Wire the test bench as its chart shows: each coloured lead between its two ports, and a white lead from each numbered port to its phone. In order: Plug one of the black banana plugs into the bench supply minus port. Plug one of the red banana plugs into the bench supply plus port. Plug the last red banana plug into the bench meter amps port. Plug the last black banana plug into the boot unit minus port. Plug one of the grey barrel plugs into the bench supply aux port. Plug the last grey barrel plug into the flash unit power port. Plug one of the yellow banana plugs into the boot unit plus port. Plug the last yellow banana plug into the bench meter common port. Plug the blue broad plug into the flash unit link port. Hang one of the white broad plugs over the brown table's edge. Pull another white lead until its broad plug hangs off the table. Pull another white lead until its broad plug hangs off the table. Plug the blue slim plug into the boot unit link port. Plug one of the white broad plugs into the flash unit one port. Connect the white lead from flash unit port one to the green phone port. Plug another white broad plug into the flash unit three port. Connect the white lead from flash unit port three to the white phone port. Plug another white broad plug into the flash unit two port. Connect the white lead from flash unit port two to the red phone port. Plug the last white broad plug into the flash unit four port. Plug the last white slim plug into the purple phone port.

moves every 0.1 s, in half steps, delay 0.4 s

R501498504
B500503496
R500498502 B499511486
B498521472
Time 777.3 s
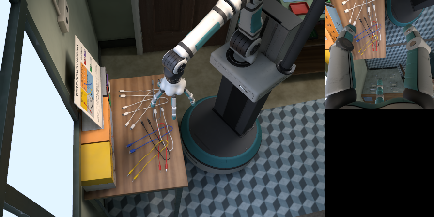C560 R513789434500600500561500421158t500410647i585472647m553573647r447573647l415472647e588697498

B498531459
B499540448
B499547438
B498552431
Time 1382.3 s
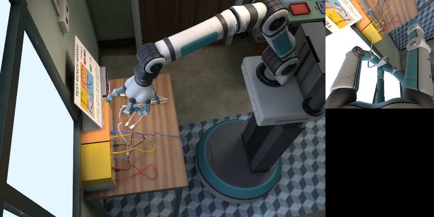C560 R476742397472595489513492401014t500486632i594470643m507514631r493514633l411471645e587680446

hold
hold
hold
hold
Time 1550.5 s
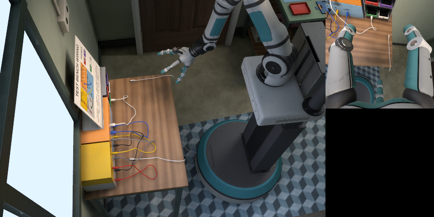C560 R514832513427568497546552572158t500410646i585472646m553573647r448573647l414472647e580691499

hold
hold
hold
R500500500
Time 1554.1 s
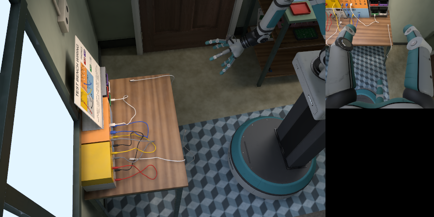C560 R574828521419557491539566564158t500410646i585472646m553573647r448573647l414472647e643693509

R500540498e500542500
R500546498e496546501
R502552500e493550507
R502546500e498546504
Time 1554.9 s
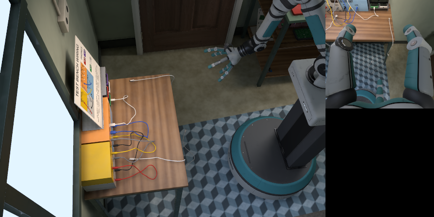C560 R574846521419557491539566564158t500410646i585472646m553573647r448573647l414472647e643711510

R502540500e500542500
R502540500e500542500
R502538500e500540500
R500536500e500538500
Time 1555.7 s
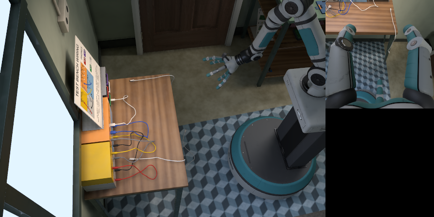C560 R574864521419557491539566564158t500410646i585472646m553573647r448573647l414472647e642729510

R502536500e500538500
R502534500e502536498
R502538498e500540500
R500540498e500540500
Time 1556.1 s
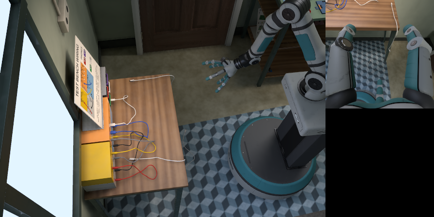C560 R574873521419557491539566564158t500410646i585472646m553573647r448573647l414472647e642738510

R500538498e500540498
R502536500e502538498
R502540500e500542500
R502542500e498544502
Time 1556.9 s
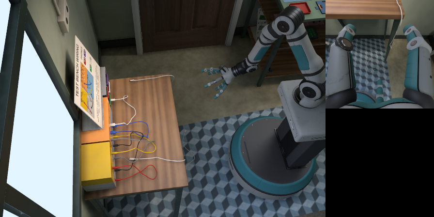C560 R574889521419557491539566564158t500410646i585472646m553573647r448573647l414472647e643753510

R502540500e500540500
R502540500e500542500
R502540500e500540500
R500538498e500540500
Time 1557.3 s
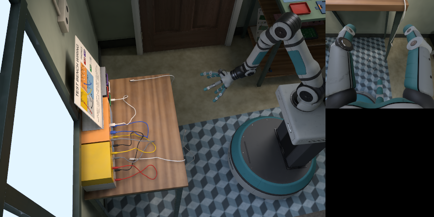C560 R574899521419557491539566564158t500410646i585472646m553573647r448573647l414472647e643764510

R500538500e500540500
R502538500e500540500
R502538500e502538500
R502538498e500540498
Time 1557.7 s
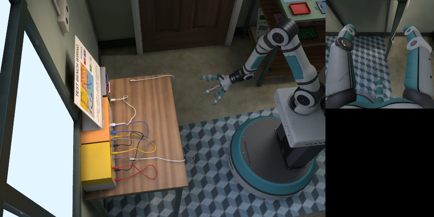C560 R574907521419557491539566564158t500410646i585472646m553573647r448573647l414472647e643771510

R500536498e502538498
R500532500e504534497
R502526500e507530493
R502518500e505522495
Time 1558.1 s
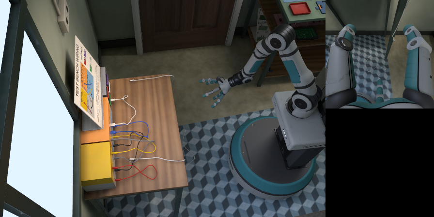C560 R574916521419557491539566564158t500410646i585472646m553573647r448573647l414472647e643780510

R502512500e500514498
hold
hold
hold
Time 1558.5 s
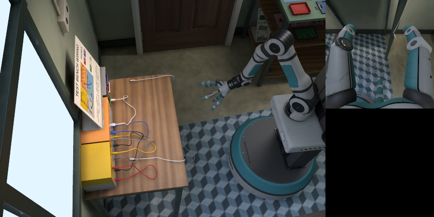C560 R574922521419557491539566564158t500410646i585472646m553573647r448573647l414472647e643787509

hold
R500500498
R500504498
R500510500e500512500
R502516500e502518498
R502522500e502524498
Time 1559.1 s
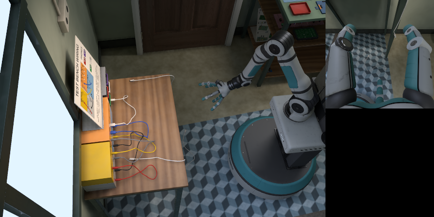C560 R574923521419557491539566564158t500410646i585472646m553573647r448573647l414472647e644789509

R502528500e500530500
R500536500e500538500
R500542498e498542500
R500546498e496548503
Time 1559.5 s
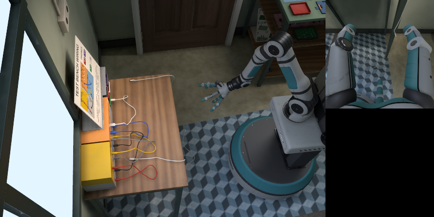C560 R574927521419557491539566564158t500410646i585472646m553573647r448573647l414472647e644793509

R502550500e493548505
R502546500e496546503
R502540500e500542500
R500540500e500542500
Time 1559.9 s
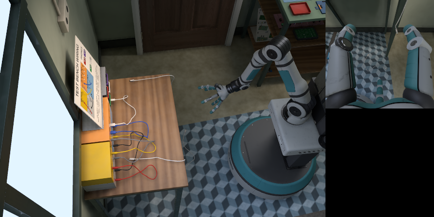C560 R574935521419557491539566564158t500410646i585472646m553573647r448573647l414472647e643802510

R500542500e500542500
R502540498e500542500
R502536498e502538498
R500538500e500540500
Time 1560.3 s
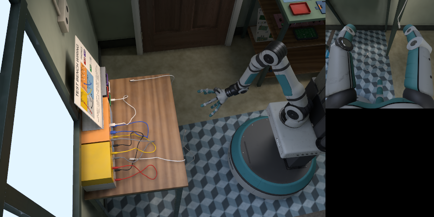C560 R574944521419557491539566564158t500410646i585472646m553573647r448573647l414472647e643809510

R500538500e500540500
R502540500e500542502
R502540500e500542500
R500542500e498544500
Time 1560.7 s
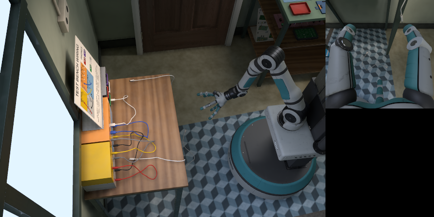C560 R574953521419557491539566564158t500410646i585472646m553573647r448573647l414472647e643818510

R500540500e500542500
R500538500e500540498
R502536500e502538498
R502540498e500542500
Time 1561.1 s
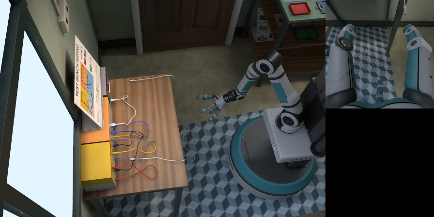C560 R574964521419557491539566564158t500410646i585472646m553573647r448573647l414472647e642830510

R500542498e500542500
R500544500e498544500
R500540500e500542500
R502538500e502540498
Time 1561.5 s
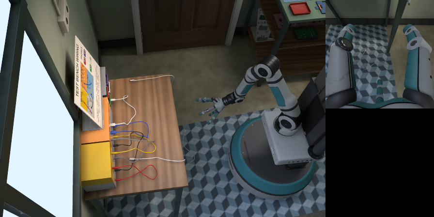C560 R574972521419557491539566564158t500410646i585472646m553573647r448573647l414472647e643839510

R502538500e502540498
R502542500e500544500
R500542500e498544500
R500542500e498544500
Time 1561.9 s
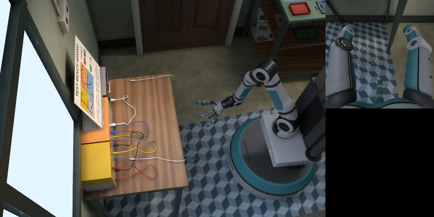C560 R574981521419557491539566564158t500410646i585472646m553573647r448573647l414472647e642846510

R500540498e500542500
R500540498e500542500
R500542500e500542500
R502542500e500544500
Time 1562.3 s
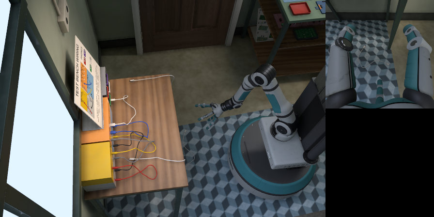C560 R574990521419557491539566564158t500410646i585472646m553573647r448573647l414472647e643855510

R502540500e500542500
R500538500e500540500
R500538500e500540500
R500538500e500540500
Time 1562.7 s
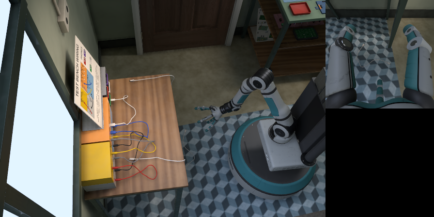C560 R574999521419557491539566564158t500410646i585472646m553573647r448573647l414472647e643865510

R500538500e500540500
R500538500e500540498
R502532500e505536495
R502526500e507530493
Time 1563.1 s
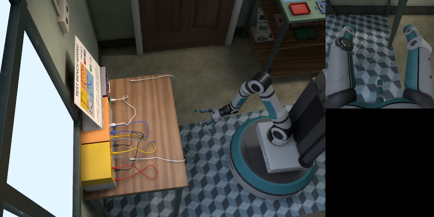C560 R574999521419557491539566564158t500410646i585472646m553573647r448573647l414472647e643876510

R500518500e504522497
R500512498e500514498
hold
hold
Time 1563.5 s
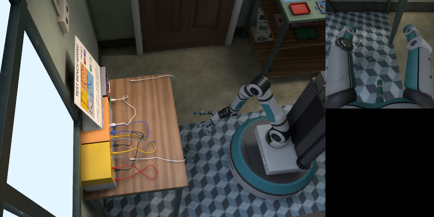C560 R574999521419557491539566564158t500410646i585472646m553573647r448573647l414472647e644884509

hold
hold
Ri501500500l500500499
Ri506498498l494498497
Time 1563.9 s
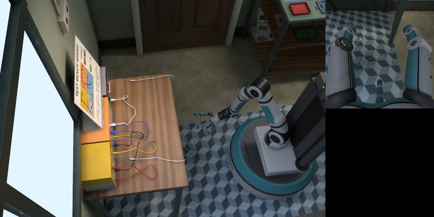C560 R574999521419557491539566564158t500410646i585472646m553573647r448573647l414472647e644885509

Ri516495492l487496493
Ri522493486l482494490
Ri518494487l483495489
Ri512496491l486496490
Ri507498494l489497491
hold
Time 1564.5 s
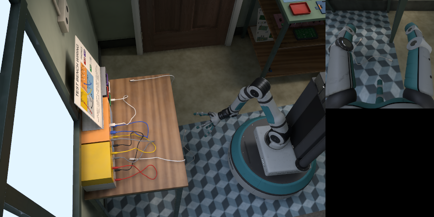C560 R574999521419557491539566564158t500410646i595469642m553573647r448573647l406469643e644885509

Ri503499498
R498500498502500498500t500503500m499498500r501498500
R493504489507496495500t500506500m497495500r503495500
R485508476514492488500t500509500m495493500r505493500
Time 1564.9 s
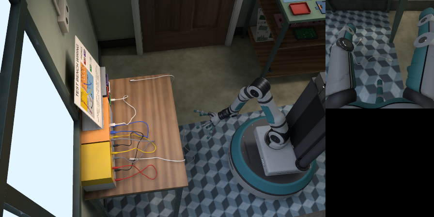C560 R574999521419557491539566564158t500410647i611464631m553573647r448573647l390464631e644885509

R469514458525486477500t500510500m494492499r506492499
R459518442536482470500t500510500m494492499r506492499
R454520436540480467500t500508500m494492499r506492499
R457520438540480467500t500506500m494492500r506492500
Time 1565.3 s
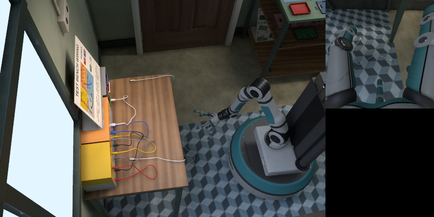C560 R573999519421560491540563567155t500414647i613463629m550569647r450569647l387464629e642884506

R466516447533484474500t500505500m494491500r506491500
R473512456525488479500t500506500m493491500r507491500
R466516449515488474500t500507500m493490500r507490500
R454522434506484465500t500508500m493490500r507490500
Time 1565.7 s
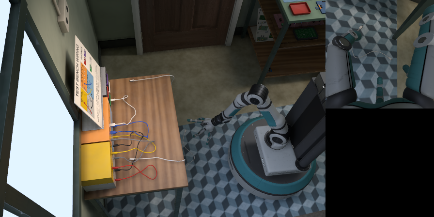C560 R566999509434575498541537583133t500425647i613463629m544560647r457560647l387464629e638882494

R443530420503482458500t500508500m493490500r507490500
R438532414502482454500t500508500m493490500r507490500
R439534410500484454500t500508500m493490499r507490499
R442534418499486458500t500508500m493490495r507490495
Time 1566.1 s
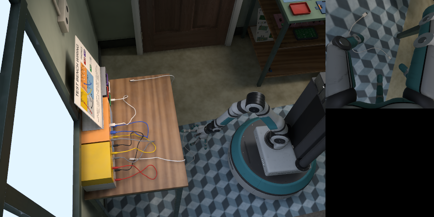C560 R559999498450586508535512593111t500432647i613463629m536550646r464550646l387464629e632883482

R452540436496490467500t500509500m493491491r507491491
R459546455491494477500t500510500m493491489r506491488
R467554474492496487500t500511497m494492490r506492490
R473558487495498495500t500511493m494492494r506492494
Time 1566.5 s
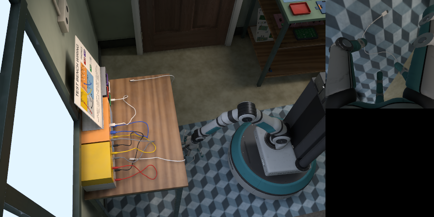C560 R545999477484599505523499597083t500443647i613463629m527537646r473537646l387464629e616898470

R479560493t500511490m494491498r506491498
R482560498t500511488m494491499r506491499
R486550500t500511492m497496500r503496500
R490536501t500510496m497496500r503496500
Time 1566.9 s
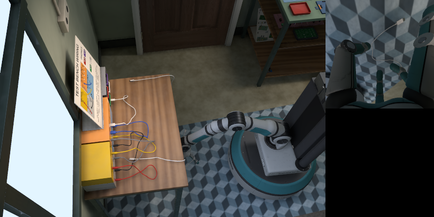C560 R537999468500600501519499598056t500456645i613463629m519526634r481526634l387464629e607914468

R494518499t500508499m498498500
Rt500506500
Rt500505500
Rt500501500
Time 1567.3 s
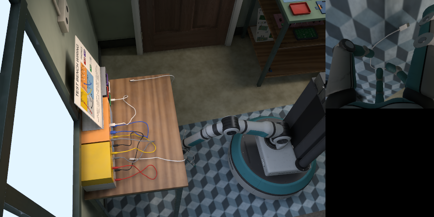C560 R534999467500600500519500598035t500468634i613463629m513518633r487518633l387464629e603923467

Rt500503498i498500501m498497498r502498498l501500501
Rt500501500i499500500m500499500r501500500l500499500
Rt500501499m499499499r501499499
Rt500503499i499501502m498498499r502498499l502501502
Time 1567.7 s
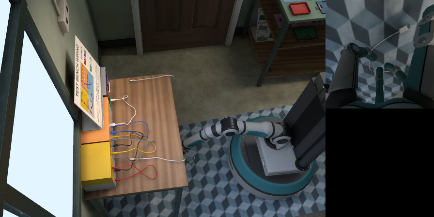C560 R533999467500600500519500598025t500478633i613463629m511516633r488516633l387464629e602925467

Rt500506496i497501503m497496497r503496497l505502505
R498510500500498500500t500505497i494502505l507503506
R496526498t500500502i502499498m502502502r498502502l498499498
R493544493498496500500m503504503
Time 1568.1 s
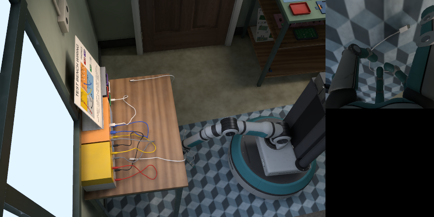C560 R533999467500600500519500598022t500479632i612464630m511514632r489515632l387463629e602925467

R489554491498494500500l495498495
R491550491500496500500r499502501
R495536493t500499500
R496518498500498502500
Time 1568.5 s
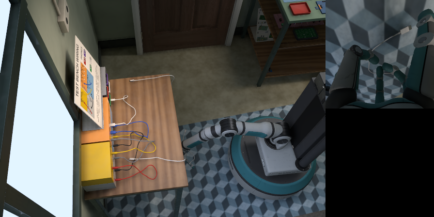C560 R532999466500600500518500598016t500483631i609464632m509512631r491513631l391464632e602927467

hold
hold
hold
hold
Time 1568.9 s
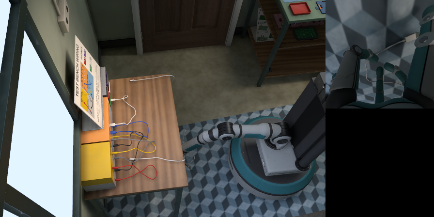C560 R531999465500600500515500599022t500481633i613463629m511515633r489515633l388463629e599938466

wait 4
R500508500
R500522500
R500532500
R500532500
R500526500
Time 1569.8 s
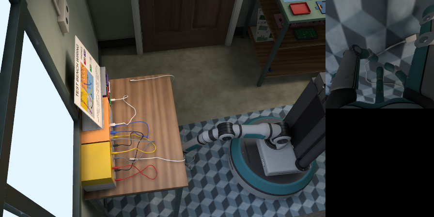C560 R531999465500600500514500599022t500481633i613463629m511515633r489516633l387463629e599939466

R500520500
R500516500
R500512500
hold
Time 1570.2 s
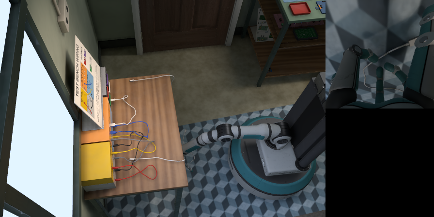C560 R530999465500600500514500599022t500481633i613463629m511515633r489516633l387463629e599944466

hold
hold
R500500500
hold
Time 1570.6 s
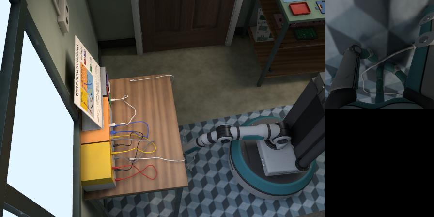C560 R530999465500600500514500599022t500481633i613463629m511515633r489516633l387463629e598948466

R500502500
hold
R502504500
hold
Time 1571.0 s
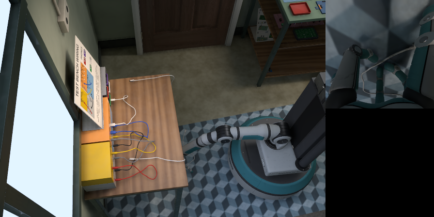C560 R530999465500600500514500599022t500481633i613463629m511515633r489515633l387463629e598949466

R500498500
hold
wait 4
Rt500502500m499499500r501499500
Rt500505500m497496500r503496500
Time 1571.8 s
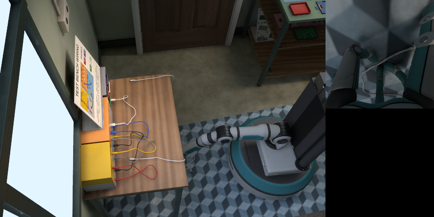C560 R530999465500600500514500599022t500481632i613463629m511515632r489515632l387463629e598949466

hold
Rt500505500m497496500r503496500
Rt500505500m497496500r503496500
Rt500505500m497496500r503496500
Rt500505500m497496500r503496500
Rt500505500m497496500r503496500
R502500500t500505500m496496500r504496500
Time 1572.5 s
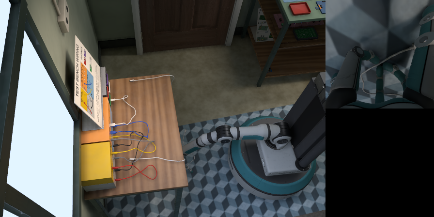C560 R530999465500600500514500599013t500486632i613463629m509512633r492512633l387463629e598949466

Rt500505500m496495501r504495501
Rt500501499m495494501r505494501
Rt500502498m497498498r503498498
Rt500509493i498501502m494494493r506494493l502501502
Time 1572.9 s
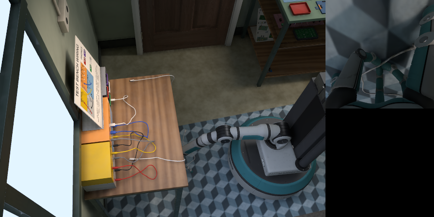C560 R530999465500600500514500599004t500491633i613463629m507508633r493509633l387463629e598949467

Rt500515488i494502505m492491488r508491488l504502504
Rt500517486m490488487r510488487l506502505
Ri494502505l506502505
Ri494502505l506502505
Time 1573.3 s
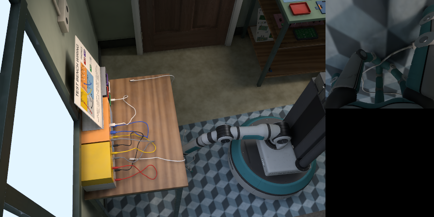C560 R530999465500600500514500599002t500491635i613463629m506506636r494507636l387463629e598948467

Ri494502505l506502505
Ri494502504l506502504
R502500498i494502504l506502504
R502492500i494502504l506502504
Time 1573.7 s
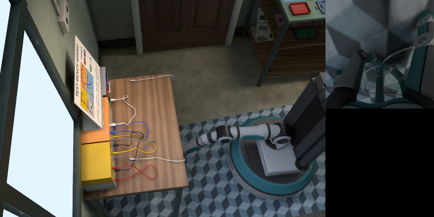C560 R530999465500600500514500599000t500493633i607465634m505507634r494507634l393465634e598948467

R502478500i494502504l507502504
R508458501i493502504l507502504
R514440502i493502504l507502504
R518430502i493502504
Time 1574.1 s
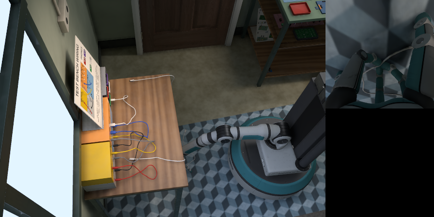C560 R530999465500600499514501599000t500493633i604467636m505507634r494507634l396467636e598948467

R518432502l504501503
R514448502i495502503l504501503
R510468501i496501502l505501503
R506484501
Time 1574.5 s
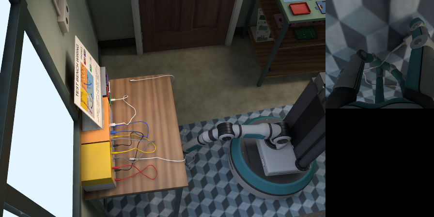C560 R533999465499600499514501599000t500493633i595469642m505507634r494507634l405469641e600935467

Rl503501501
hold
hold
hold
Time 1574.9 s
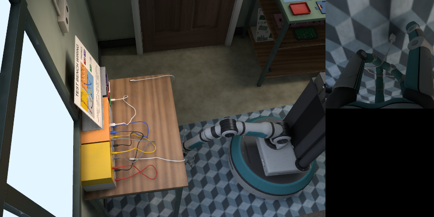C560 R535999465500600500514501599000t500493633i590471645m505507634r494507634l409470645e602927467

hold
R503486504500498500500
R511470511500496498500
R523444523500492498500
